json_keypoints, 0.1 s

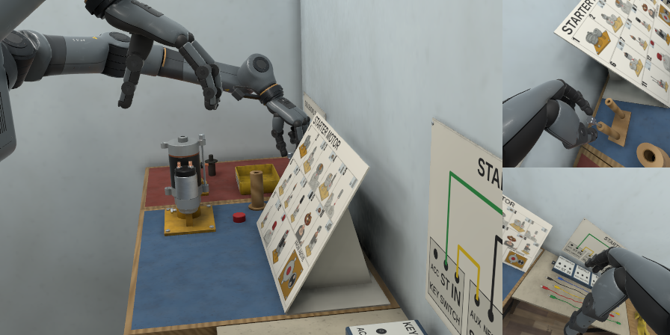R 502 -219 1285, 0 0 -100, 100 0 0, 96, tips 17 -13 122, 29 106 123, 6 107 125, -18 107 121. L 654 493 993, 2 -1 -100, -86 51 -2, 12, tips 16 -27 124, 25 -66 125, 6 -44 75, -13 -40 66. Base. Camera 675 -1080 1461, -7 95 -31, 100 6 -5
{"right": {"points": [502.6, -219.3, 1404.9, 444.5, -219.4, 1285.0, 560.5, -219.3, 1284.9], "thumb": [16.8, -12.7, 121.9], "index": [29.1, 106.0, 123.5], "middle": [5.6, 107.0, 124.6], "ring": [-18.0, 106.8, 121.1]}, "left": {"points": [651.9, 494.4, 1112.8, 640.0, 501.7, 992.5, 667.5, 485.3, 993.1], "thumb": [16.4, -26.5, 124.0], "index": [25.2, -66.1, 125.1], "middle": [5.6, -44.2, 75.2], "ring": [-13.1, -40.1, 66.2]}, "base": [0.0, 0.0, 0.000]}

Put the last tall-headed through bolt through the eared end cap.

{"right": {"points": [502.0, -219.7, 1405.1, 444.0, -219.7, 1285.1, 560.0, -219.7, 1285.1]}, "left": {"points": [651.6, 493.8, 1113.4, 639.7, 501.3, 993.1, 667.4, 484.8, 993.7], "thumb": [16.5, -26.5, 124.0], "index": [25.1, -66.2, 125.1], "middle": [5.6, -44.3, 75.2], "ring": [-13.2, -40.1, 65.5]}}
